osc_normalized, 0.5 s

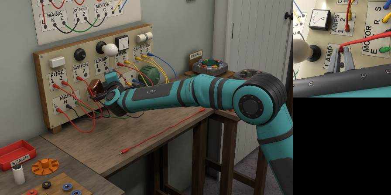R 966 -412 203, 52 -83 21, -13 -32 -94, 10. Base. Camera 294 852 723, 34 -84 -41, -93 -37 -3

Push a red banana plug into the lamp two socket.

[0.060, -0.039, -0.008, 0.000, 0.000, 0.000, 1.00, 0.000, 0.000, 0.000]
